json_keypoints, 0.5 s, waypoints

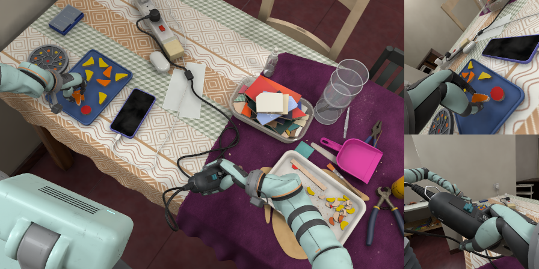R 446 -24 155, -71 48 -51, 47 87 16, 13, tips 8 15 106, 16 45 102, 4 34 92. L 455 428 44, 0 0 -100, -100 2 0, 10, tips 13 -23 104, 13 -55 105, 5 -37 57. Base. Camera 126 -202 1155, 38 23 -90, 63 -77 7
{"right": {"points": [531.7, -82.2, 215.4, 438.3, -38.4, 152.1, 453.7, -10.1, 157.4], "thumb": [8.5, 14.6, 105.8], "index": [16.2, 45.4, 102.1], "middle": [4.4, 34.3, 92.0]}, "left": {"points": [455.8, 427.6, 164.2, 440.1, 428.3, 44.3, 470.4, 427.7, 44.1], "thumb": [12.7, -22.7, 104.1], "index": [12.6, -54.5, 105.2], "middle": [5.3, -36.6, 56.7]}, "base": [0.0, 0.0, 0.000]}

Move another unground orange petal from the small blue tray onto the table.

{"right": {"points": [532.0, -82.4, 216.6, 441.6, -33.3, 154.0, 451.1, -15.8, 157.3], "thumb": [10.8, 30.3, 104.9], "index": [16.8, 30.1, 94.9], "middle": [5.1, 29.4, 87.0]}, "left": {"points": [536.5, 239.5, 163.0, 527.3, 243.9, 43.1, 545.4, 235.5, 43.0], "thumb": [12.8, -26.9, 103.3], "index": [13.3, -50.7, 104.3], "middle": [5.3, -36.6, 56.8]}, "base": [0.0, -0.1, 0.000]}
